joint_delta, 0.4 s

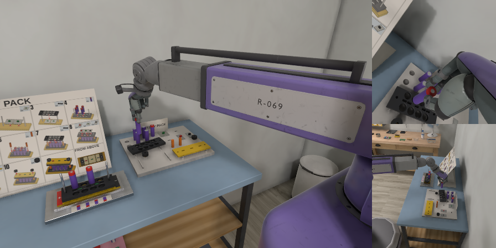R joints -16 89 133 -14 -54 23, 751 184 979, 0 0 -100, 100 -4 0, 10, tips 15 35 122, 24 60 122, 7 60 123, -8 28 65, -16 31 56. Torso joints 691. Base. Camera -9 408 1317, 79 -45 -42, -50 -87 0

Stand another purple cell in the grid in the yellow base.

R404508479444464606490t501514495i499494499m500493497r500501498l500500500 B500500500
